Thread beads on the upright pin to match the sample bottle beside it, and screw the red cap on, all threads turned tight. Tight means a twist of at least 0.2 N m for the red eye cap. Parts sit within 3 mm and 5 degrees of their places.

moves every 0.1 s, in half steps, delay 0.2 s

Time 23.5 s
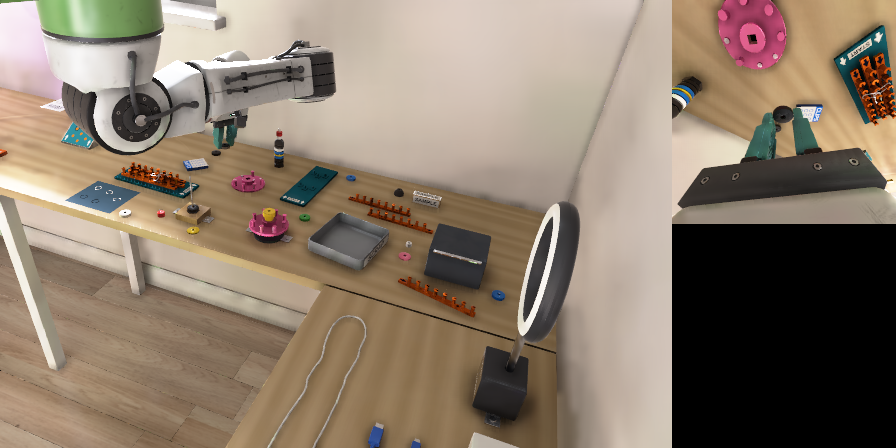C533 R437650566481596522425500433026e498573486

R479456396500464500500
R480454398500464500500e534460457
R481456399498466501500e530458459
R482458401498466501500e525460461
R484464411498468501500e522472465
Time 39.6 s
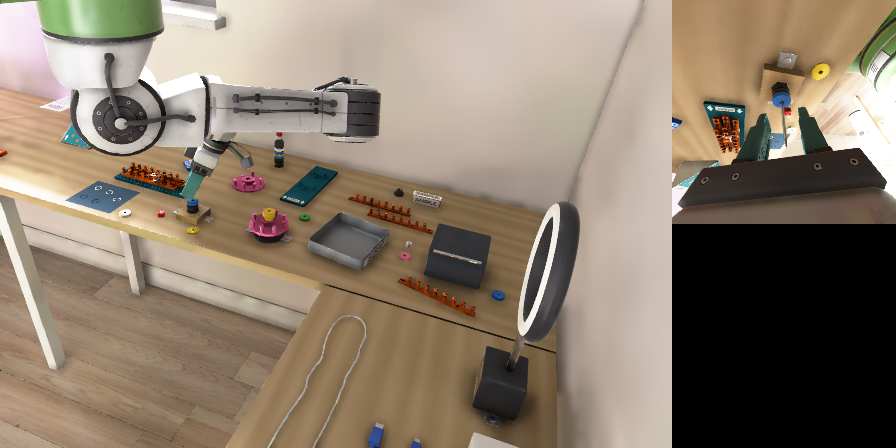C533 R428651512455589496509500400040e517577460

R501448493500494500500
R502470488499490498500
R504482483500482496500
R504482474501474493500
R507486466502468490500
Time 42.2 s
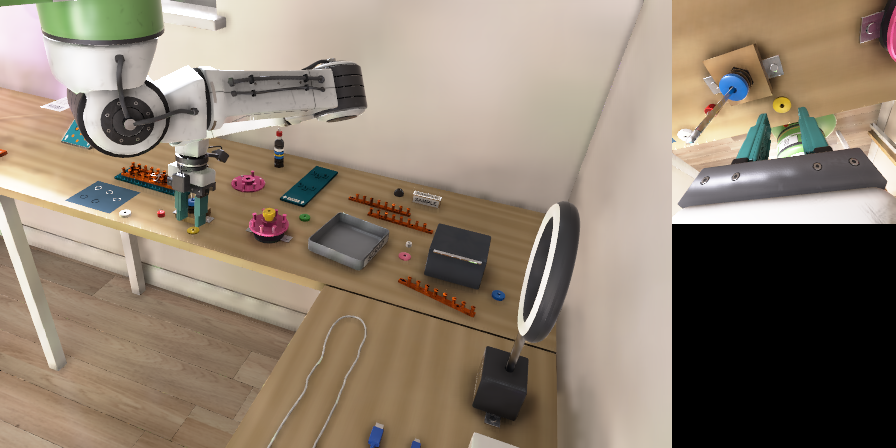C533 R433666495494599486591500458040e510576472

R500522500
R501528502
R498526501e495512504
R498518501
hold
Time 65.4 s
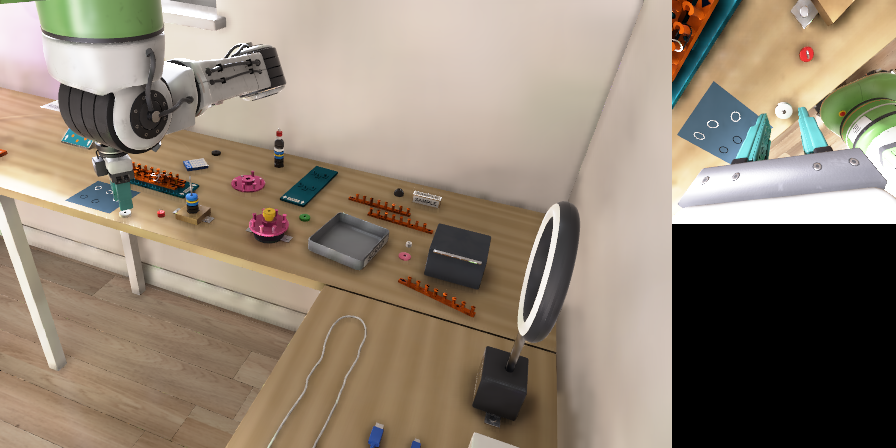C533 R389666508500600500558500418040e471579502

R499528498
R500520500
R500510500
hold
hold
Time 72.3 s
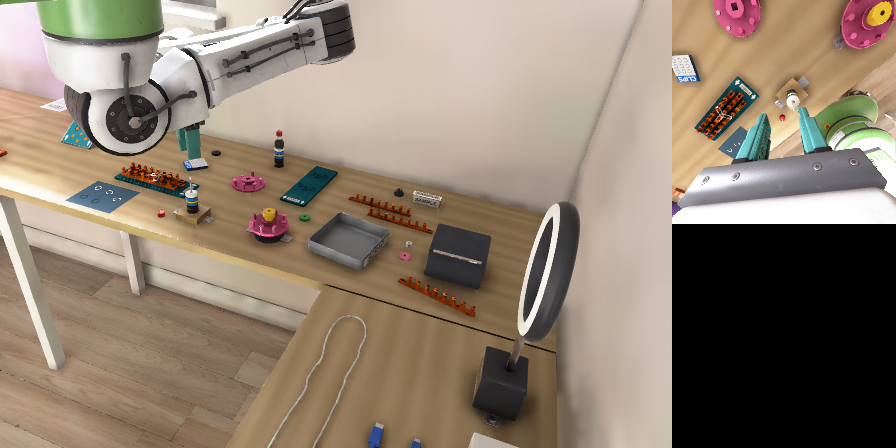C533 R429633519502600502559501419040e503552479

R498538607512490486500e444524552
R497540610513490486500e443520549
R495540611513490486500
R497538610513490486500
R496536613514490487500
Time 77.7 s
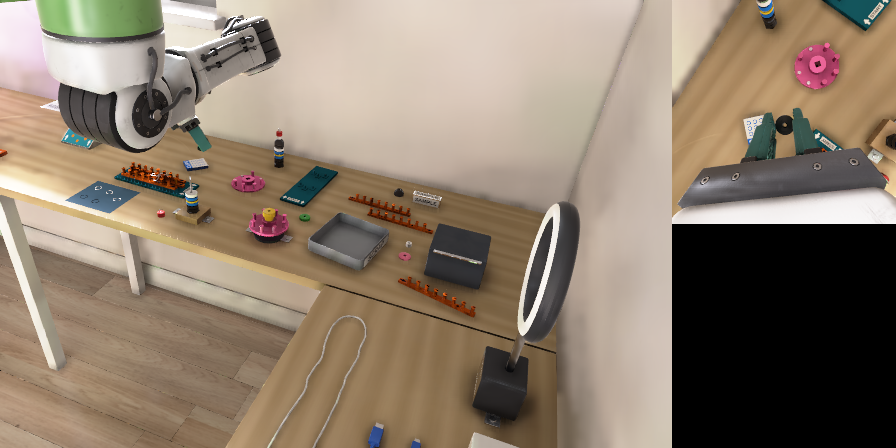C533 R427649561541589519539501408026e469567504

R499462387497540499500e523472488
R498464390497538499500
R495464393498538501500e523476488
R496472404498534501500e513458490
R498476425497526499500e501452493
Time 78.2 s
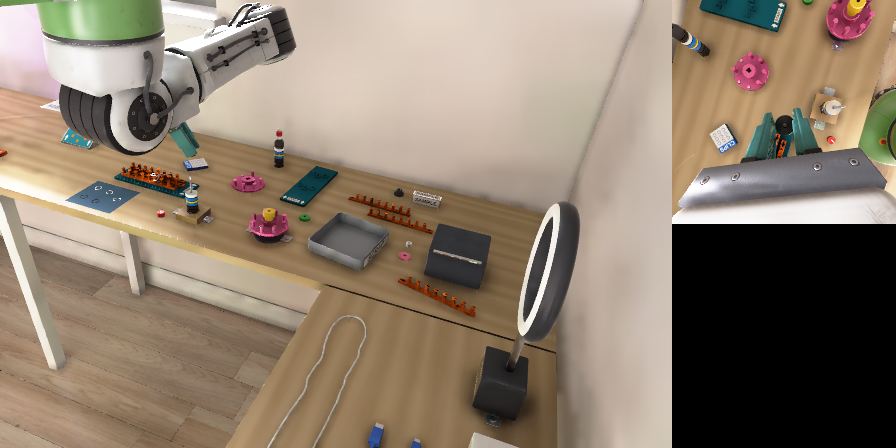C533 R426639529545589502502501400026e477559500

R498486449497518499500e502470495
R498494470498512501500e503490497
R497502484500508500500
R498514490
R499516494
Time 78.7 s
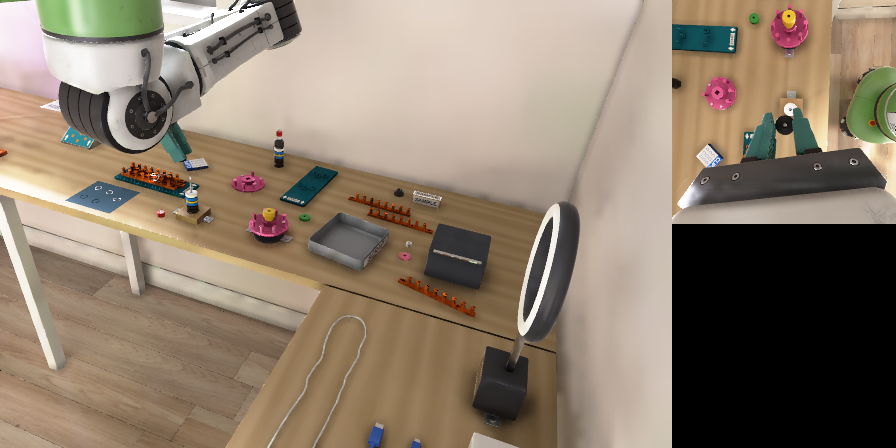C533 R426635514545589493485500401026e478552499

hold
hold
hold
hold
R508504499
R518512497
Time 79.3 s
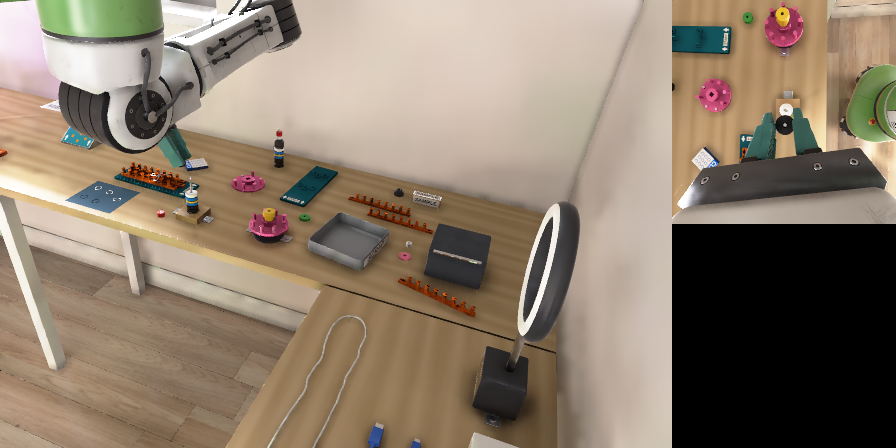C533 R426637513545589492483500401026e478554499

R524520496
R524522496
R518522497
R507520497
R500518500
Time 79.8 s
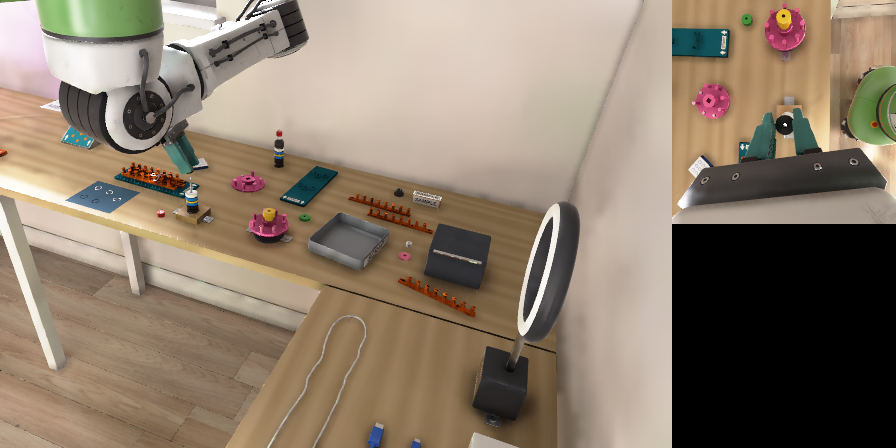C533 R431642512545589492483500401026e481556497

R500520500
R499534498
R499546498e492530506
R500542500e493526505
R500530500e499516503
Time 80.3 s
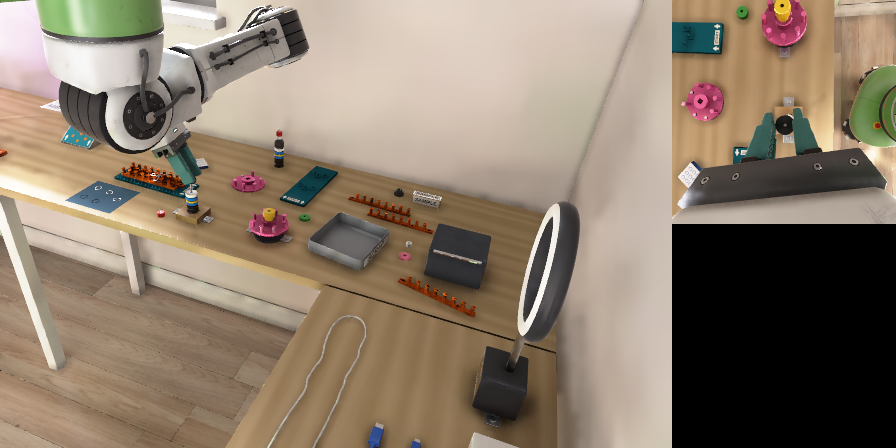C533 R431649512545589492483500401026e482561498

R500514500
R500506500
hold
hold
R500500500500500500514
hold
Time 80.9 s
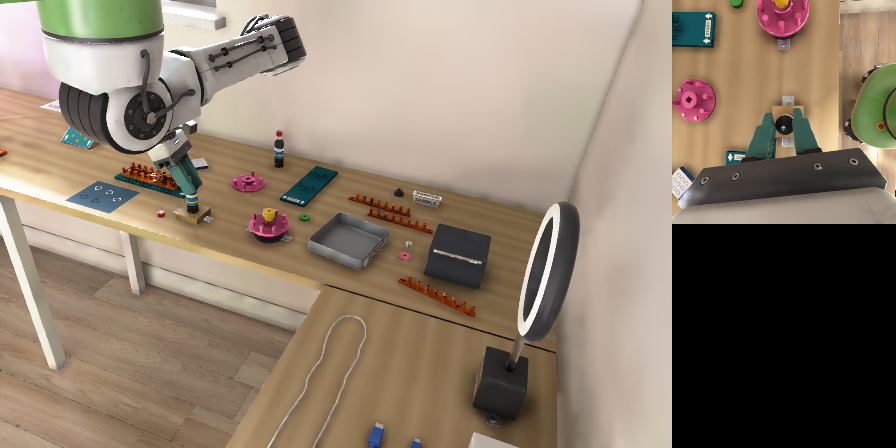C533 R431654512545589492483500401026e480565499

hold
hold
hold
hold
R500492500
R500480500
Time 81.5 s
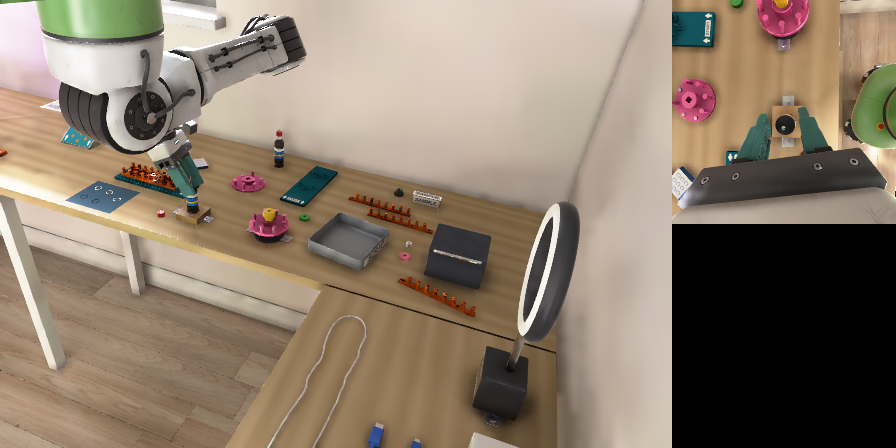C533 R431654512545589492483500401040e480565499

R500458500
R500430500
R509414501e517440484
R522412506e520430476
R543432514500498500500e534446468
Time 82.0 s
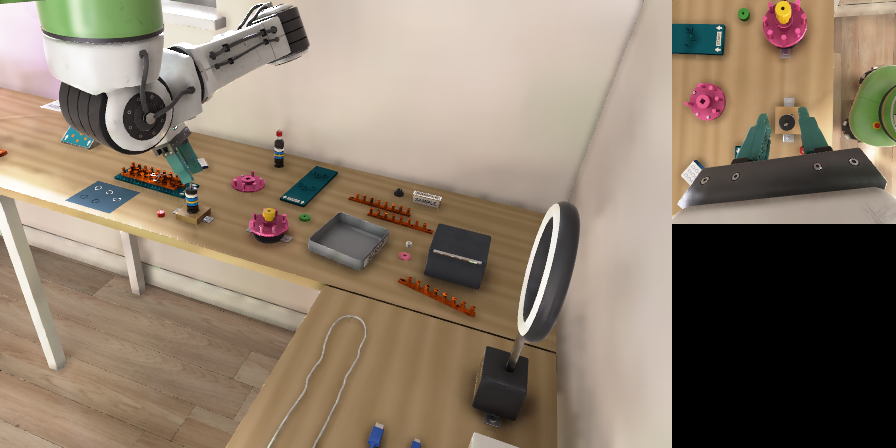C533 R432641512545589493483500401040e483556496

R567464524499496498500e547470462
R589492529499494498500e554488457
R599512534499494498500e554502457
R604520534499494498500e553506456
R604524534499494498500e547506458
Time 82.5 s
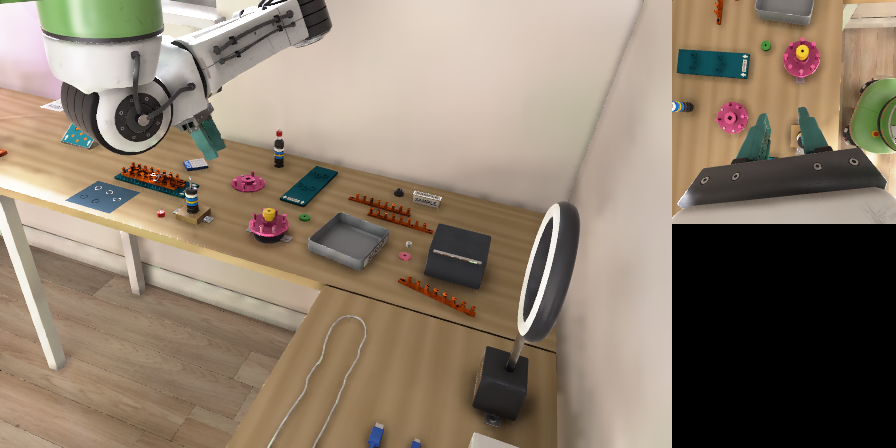C533 R448633517545589494486500401040e492548489

R604524534501492497500e542510460
R605522536501492497500e538508462
R605522536501494497500e534510463
R605522536501494497500e530512468
R604524534501494497500e527516471
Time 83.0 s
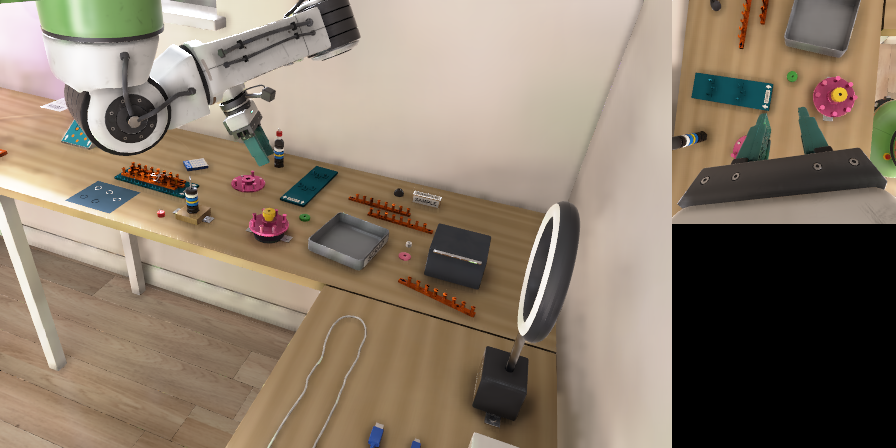C533 R475639527547588496492500400040e504550478

R604522534501494497500e522514475
R604522534501494497500e519518479
R602522535501492497500e516520482
R604524534e513522486
R603524536502494499500e509524492
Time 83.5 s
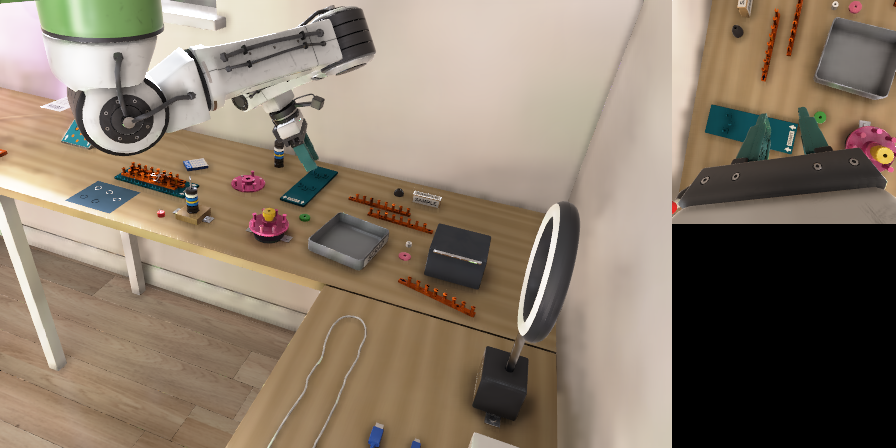C533 R503645536549587498497500400040e511554471

R603522536502494499500e507526495
R602522535501494497500e503530501
R602522535501494497500e500534504
R603522536501494497500e493536514
R603524536501494497500e492542517
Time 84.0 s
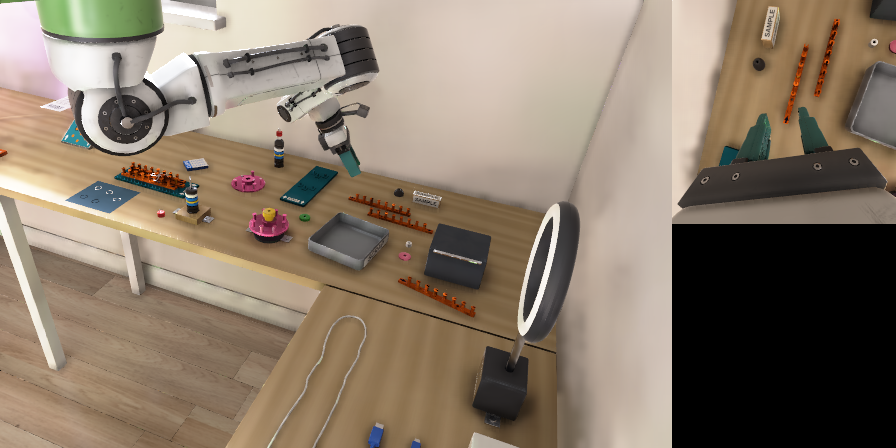C533 R530651545550586501503500400040e513560469

R601522537501492497500
R591520535e480562519
R577520528502496499500e478562520
R553520521502496499500
R527522512
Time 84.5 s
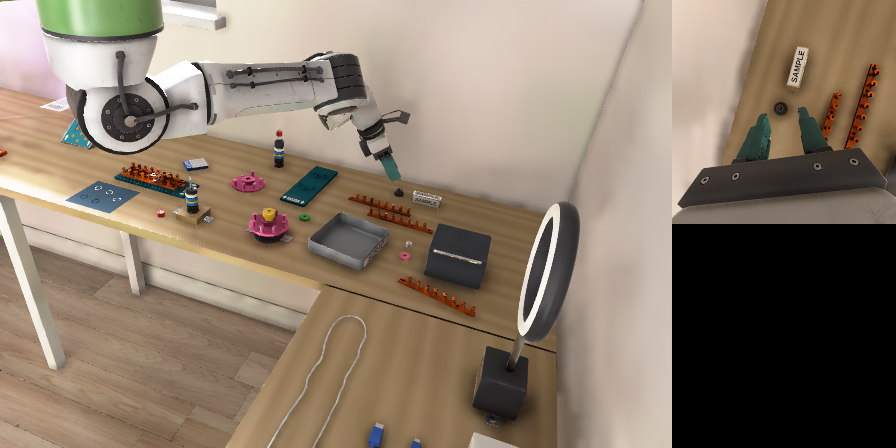C533 R558658554551586504508499400040e508576474

R507520506
hold
hold
R496500502
hold
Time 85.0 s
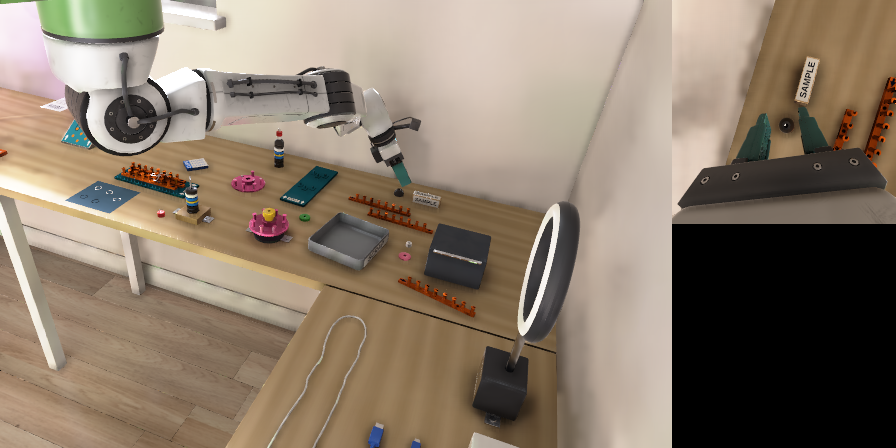C533 R562661556552585505509500400040e506581477

hold
hold
R498500501
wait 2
R500500500
hold
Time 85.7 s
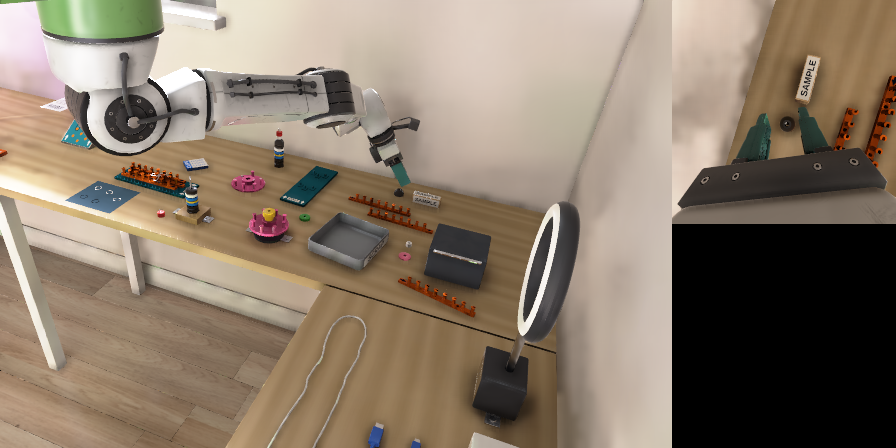C533 R562661556552585505509500400040e506581477

hold
R500508500
R499520498
R499532498
R502536499
R500534500
R500524500
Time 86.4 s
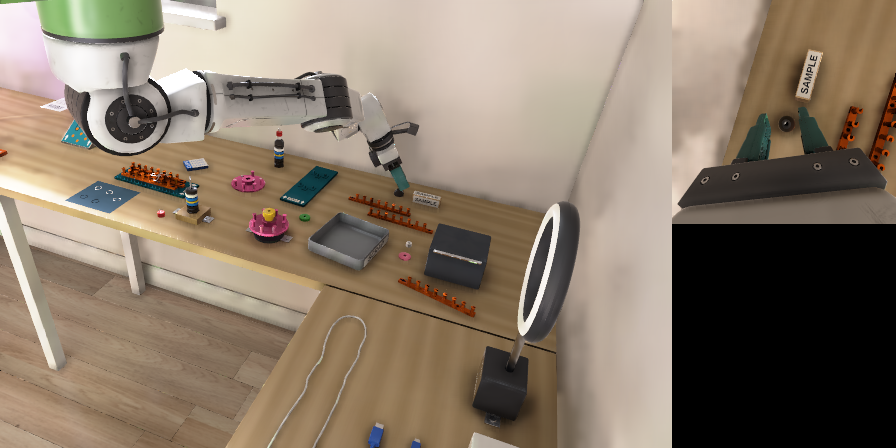C533 R562665556552585505509500400040e504584478

R500512500
hold
hold
hold
R499498498500500500460
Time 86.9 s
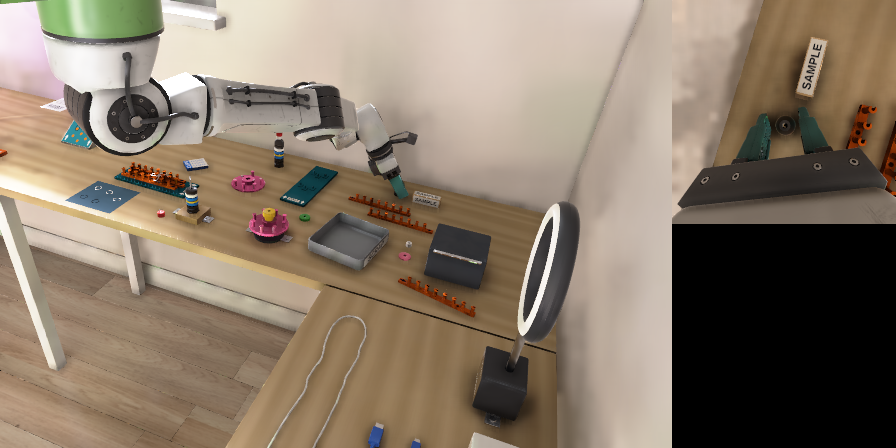C533 R562671556552585505509500400040e501589479

hold
hold
R500500500
hold
hold
R500494500
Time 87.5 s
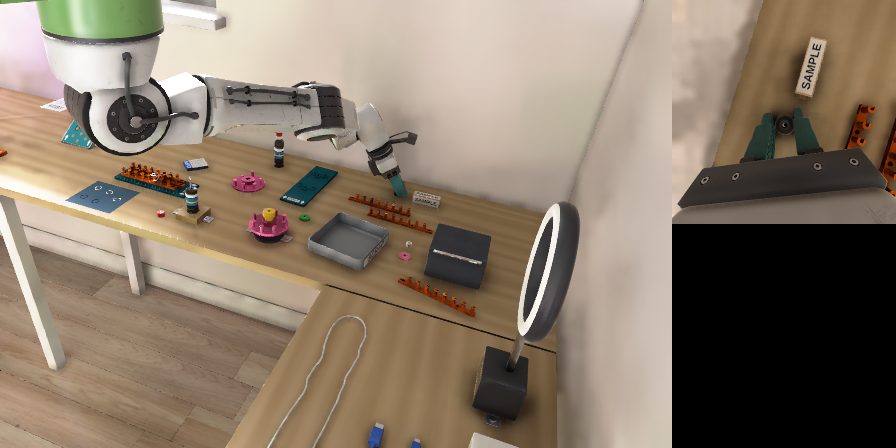C533 R562671556552585505509500400027e502589479

R500482500
R497458499
R491432499e529442486
R473420498500502500500e531428480
R450422495e529428481
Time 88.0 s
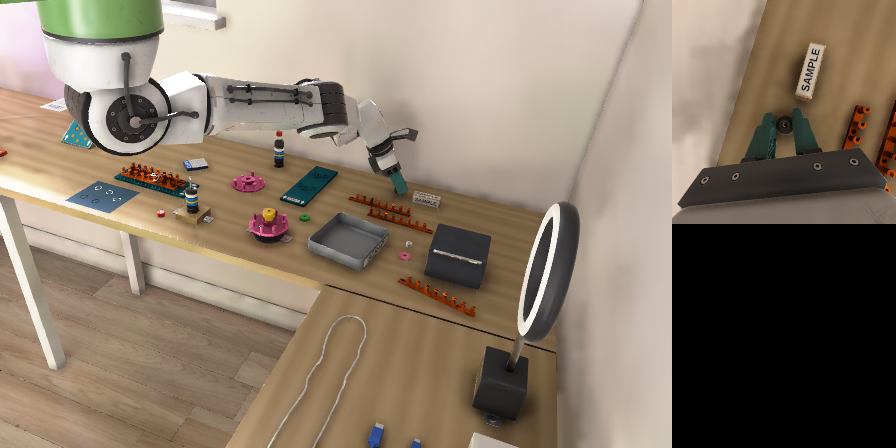C533 R562667556552585505509500400026e504586478

R423442494500504500500
R403464492500506500500
R391480490498506501500
R389484489498506501500e497470503
R389488485498508501500e494474507
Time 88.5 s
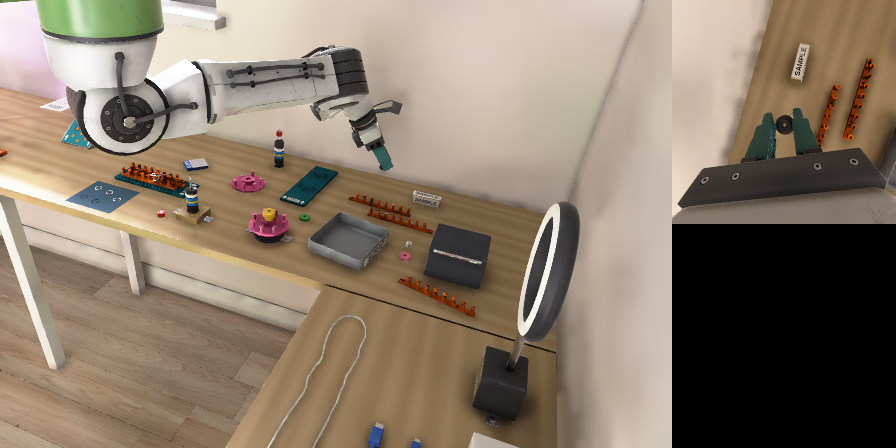C533 R547651555552585504507501400026e510569472

R388488483500508500500e491480510
R390486482500506500500e488480514
R388488478498506501500e486486517
R389486476499506503500e486488517
R390488473499506503500e483490520
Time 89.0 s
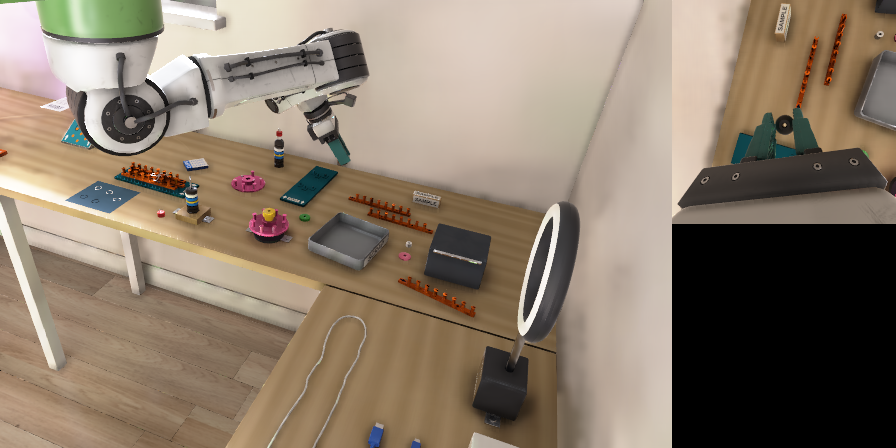C533 R518647551553585501501501400026e509563474

R392486470500508500500e481490521
R393486468500508500500e478494525
R394486465498506501500e476494525
R395486463498506501500e471496530
R396488460498506501500e468494531
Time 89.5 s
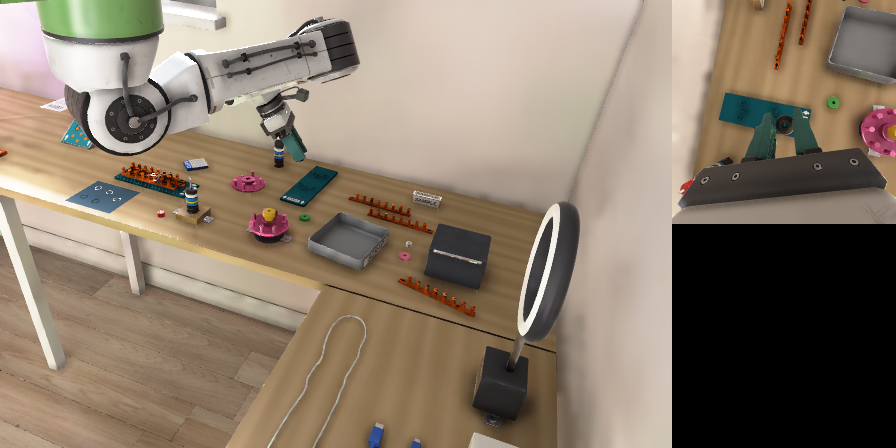C533 R490643543552585498495501400026e505560479

R397486457500506500500
R398486455500506500500e460492534
R400486454498506501500e448472540
R401486453498506501500e445470539
R401486451500506500500e446478536
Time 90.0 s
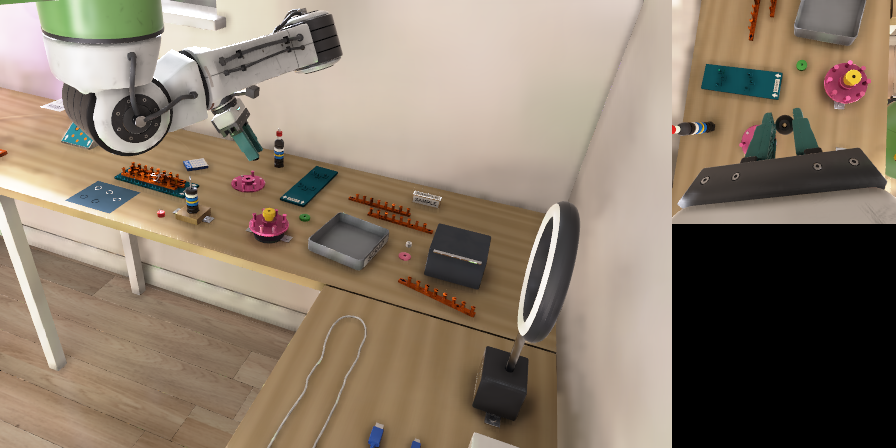C533 R462639532552585496490501400026e496558487

R402486449500506500500e435466537
R404484448498506501500e431468536
R416488451498506501500e441486530
R432492459e457502523
R453502472500502500500e466504517
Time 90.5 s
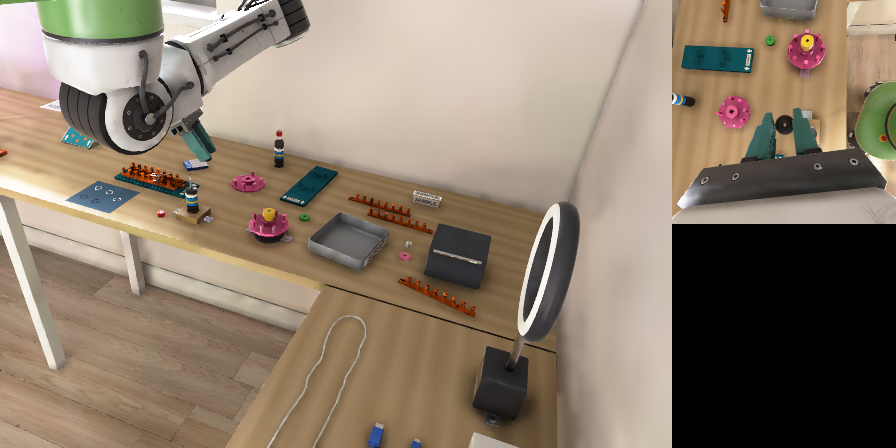C533 R436636519552585493485500401026e480550497

R475512487500502500500e479508511
R491516495e492512506
hold
R500502500
hold
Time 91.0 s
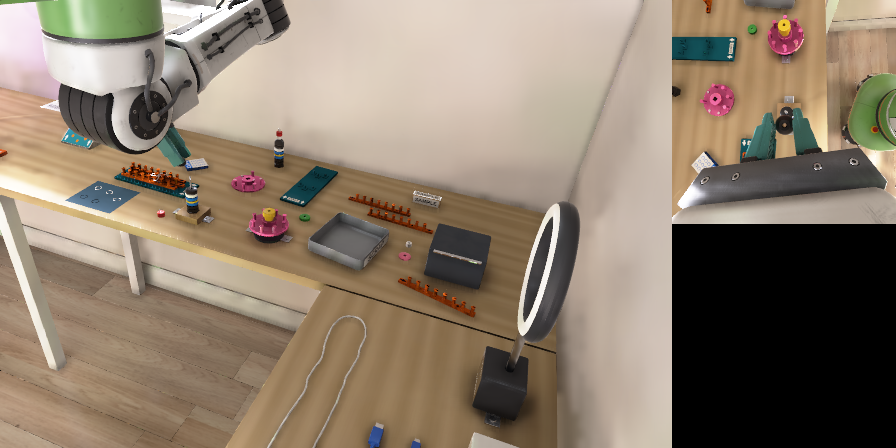C533 R426637513552585491483500401026e472552501

hold
hold
hold
R502498499
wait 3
R508504499
R516510497
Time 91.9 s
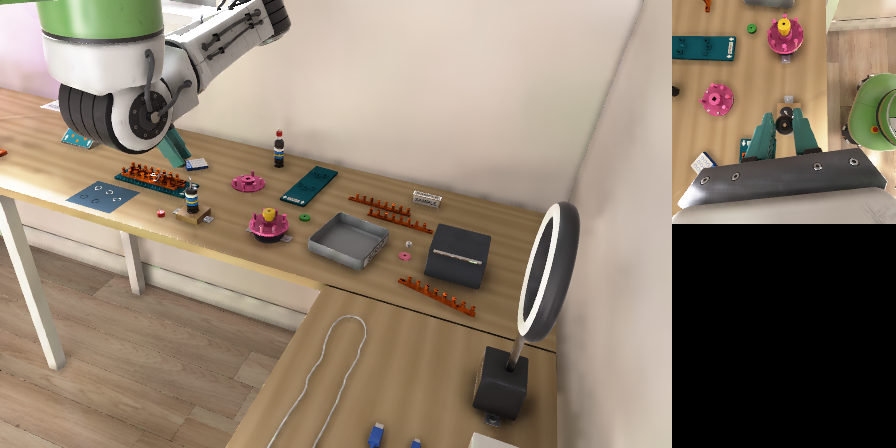C533 R426637513552585491483500401026e472552501

R522518495
R524522494
R518522497
R508520499
R502516499
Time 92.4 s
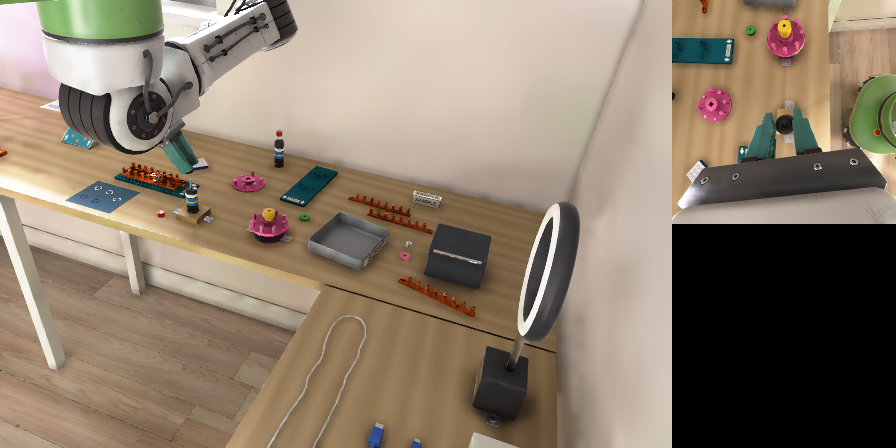C533 R431641512552585491483500401026e476554500

R500516500
R500526500
R499538498
R499536498
R498526501
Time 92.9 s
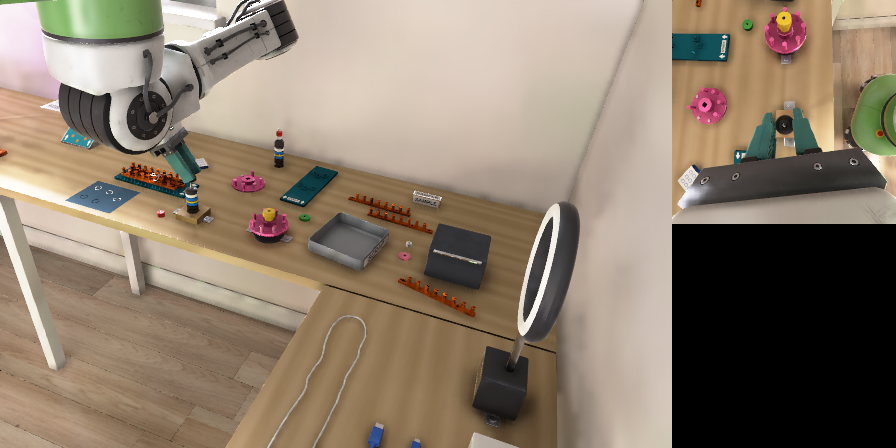C533 R431647512552585491483500401026e476558500

R500512500
hold
hold
R500500500
R500500500500500500514
hold
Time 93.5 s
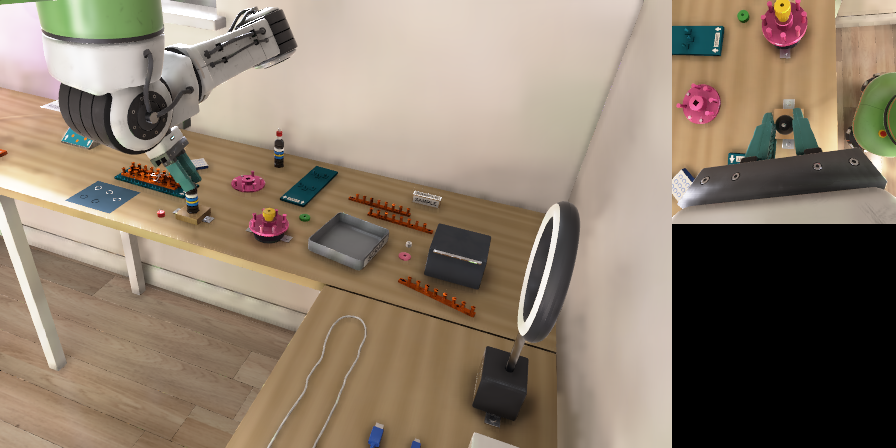C533 R431652512552585491483500401026e476562501

hold
hold
hold
hold
R500492500e500486500
R500480500
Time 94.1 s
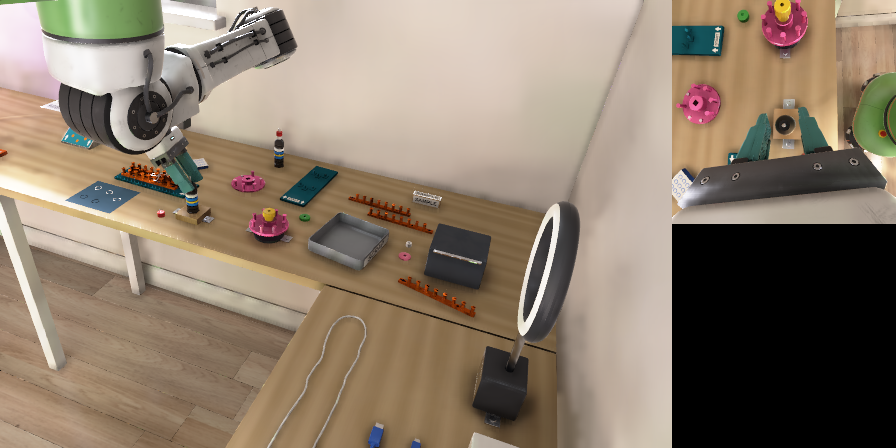C533 R431652512552585491483500401040e476562501

R500458500
R502432499
R510418498
R523424497e527442476
R533442495500504500500e531450471
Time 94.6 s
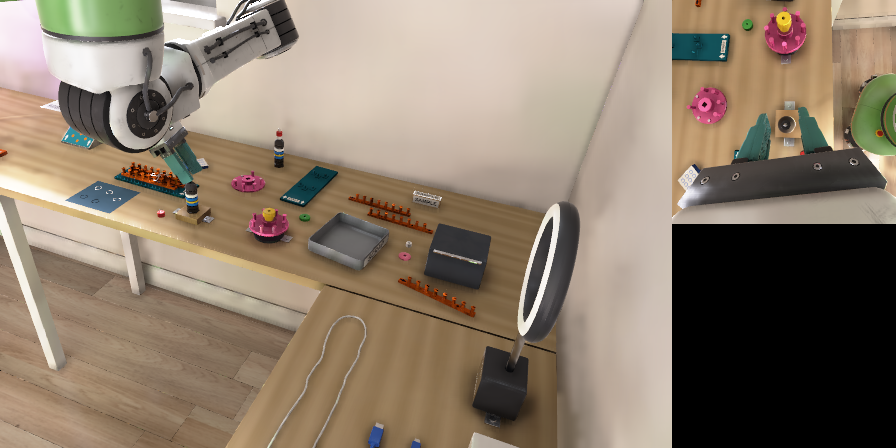C533 R431643512552585491483500401040e477556500

R533466495502508504500e536470472
R541488493502512506500e545486468
R559502490504518509500e562496456
R579510486505522511500e580498437
R596514485505524511500e589500423
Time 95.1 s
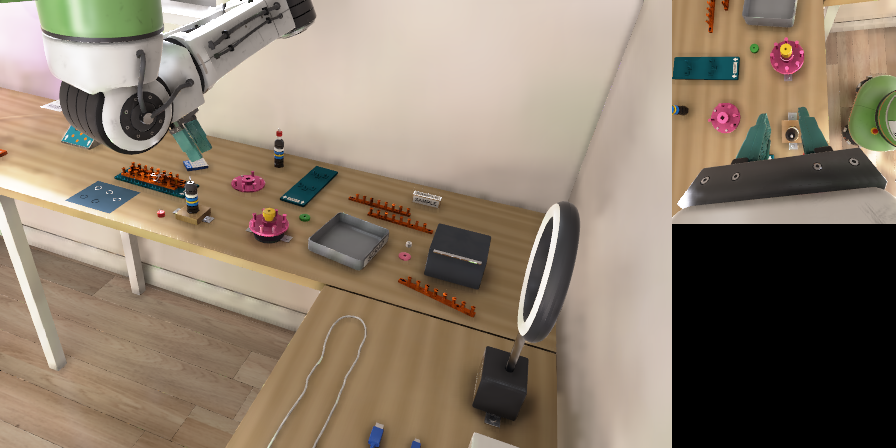C533 R439631511549587490478501402040e486545492

R604518484505524511500e586506415
R606520483506526513500e581506409
R604520484506526513500
R605520485507524512500
R607520485507524510500
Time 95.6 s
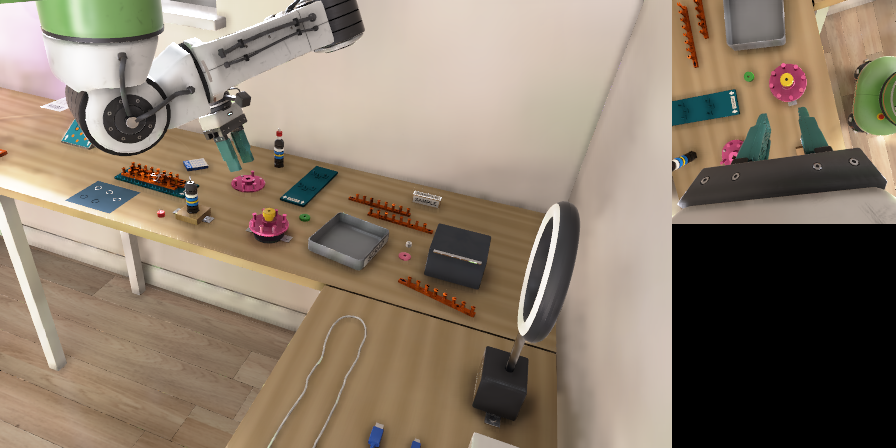C533 R464635507537592484458502409040e507546472

R606520483505524511500e546510409
R604520484505524511487e537510414
R605518485508524509500e532512417
R606518487510524509500e525512422
R606518487509524507500
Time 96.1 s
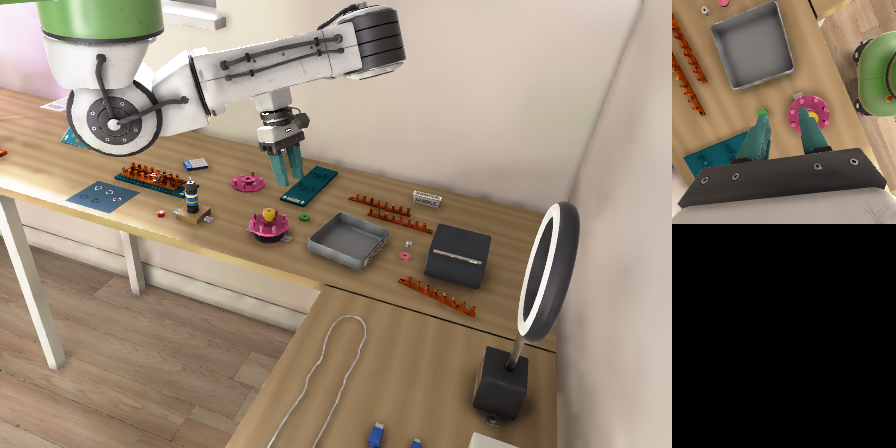C533 R491640503523596482438500421040e522549448

R607520487509524507500
R607518487509522507500
R607518485511522506500e510520448
R604518488511522506500e507518456
R606518487511524506500
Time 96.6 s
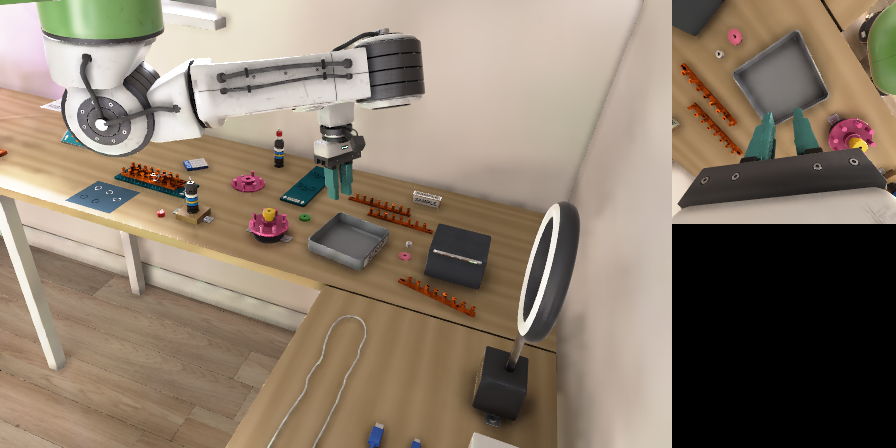C533 R523646499511599488422501438027e528555426

R606518487509524507500
R597516489509522507500
R579516492509520505500
R558516493508516503500e501520493
R540516496505512502500e500512500
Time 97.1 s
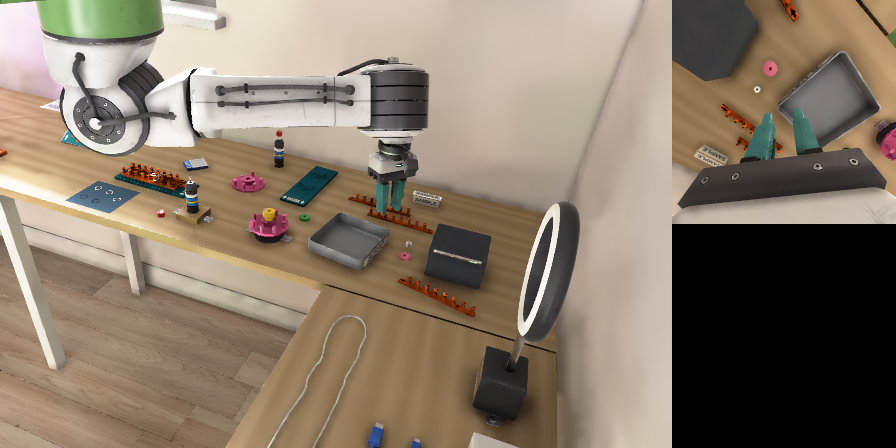C533 R547650496503600494411500454027e529562421

R530528498505508502500
R525548498503506501500
R520554496502504499500
R511544500502504499500
R504526500
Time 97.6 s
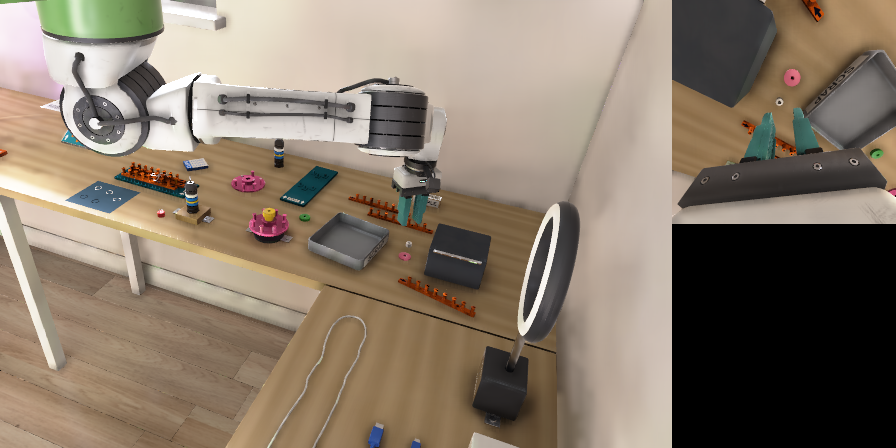C533 R558658495500600499407500464027e529568421

R500512500
hold
hold
hold
R500506500
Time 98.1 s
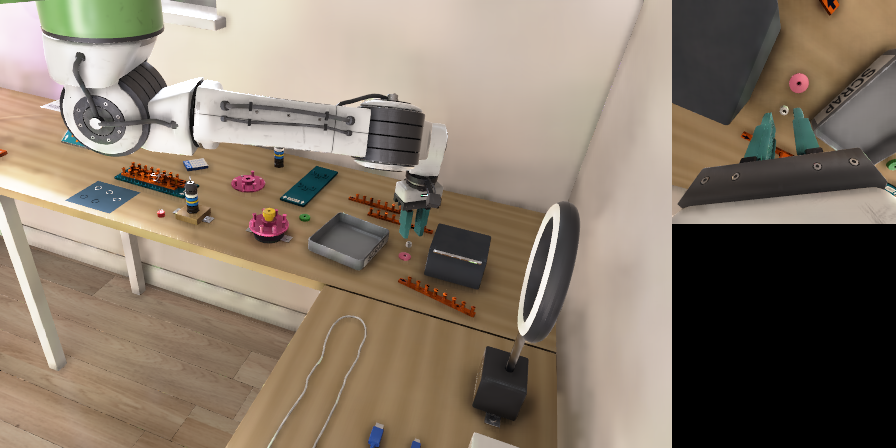C533 R560665495500600500406500466027e529573421

R500514500
R498526501e499514507
R498532501e498512512
R498530501e498512510
R500520500e498512505
Re499512498
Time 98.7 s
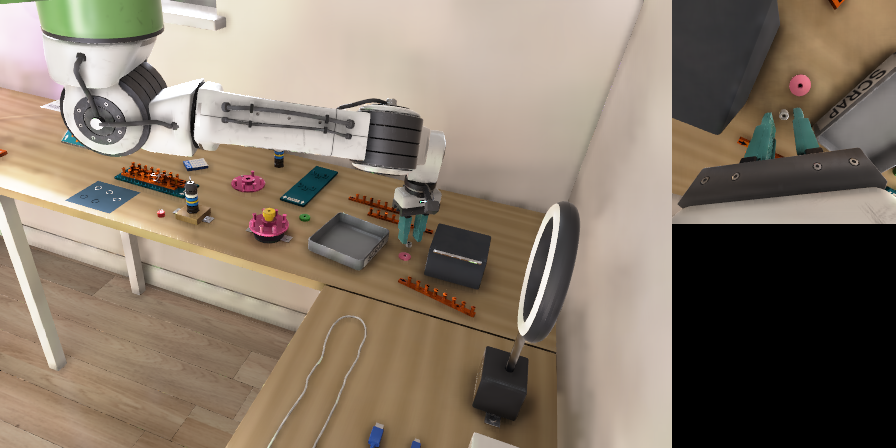C533 R560670495500600500406500466027e528576423

hold
R500500500
hold
R500500500
R500498500500500500472
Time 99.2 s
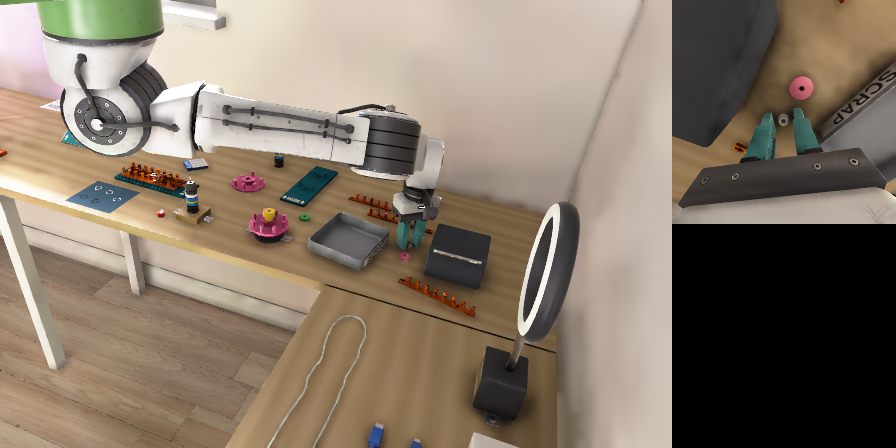C533 R560672495500600500406500466027e528578423

hold
hold
hold
hold
hold
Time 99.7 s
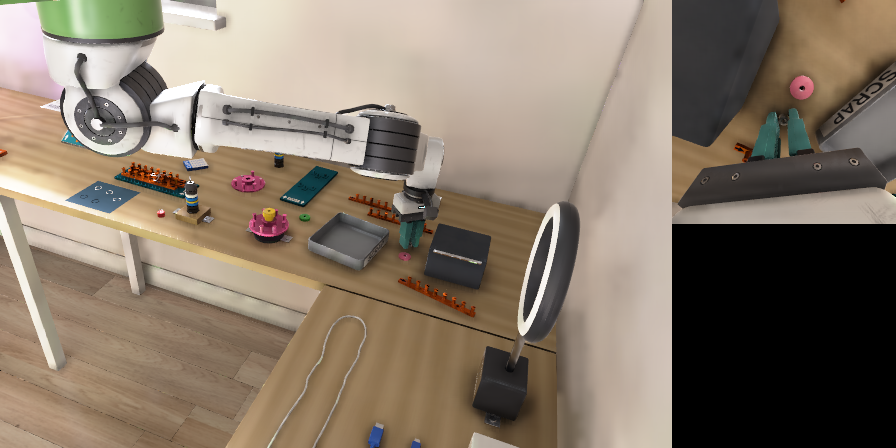C533 R560672495500600500406500466013e528578423

R500494500
R500482500
R497458499
R491432499e504452483
R475418502
